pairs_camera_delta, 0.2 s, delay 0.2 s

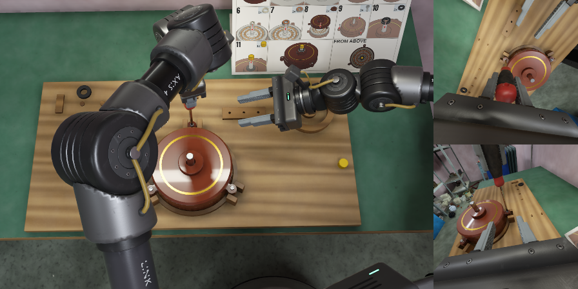R 60 -74 1049, -92 16 36, -2 -93 37, 46. L -58 -103 970, -1 37 93, 30 89 -35, 33. Base. Camera 1088, 0 -37 -93

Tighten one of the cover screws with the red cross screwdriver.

R: position x=+0 y=+0 z=+0 rotation rx=+0.0 ry=+0.1 rz=+0.1 | L: position x=+1 y=+1 z=+1 rotation rx=-0.4 ry=+18.8 rz=+46.2 grip=-33 | base forward=+0 left=+0 turn_left=+0.0
